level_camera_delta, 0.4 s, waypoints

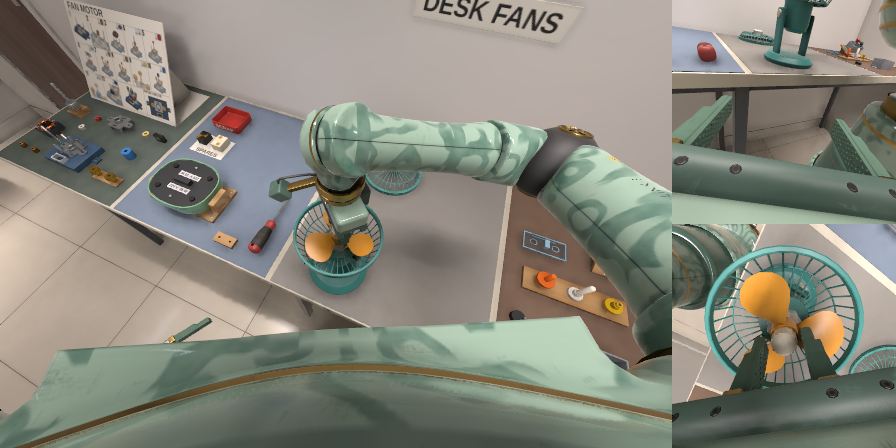R 5 414 223, 0 100 0, -36 0 93, 38. L -262 614 36, 80 7 59, 59 4 -80, 110. Base. Camera 624, 0 87 49, 100 0 0

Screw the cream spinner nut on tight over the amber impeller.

R500500500500500500462 L500500500500501500500 B500500501
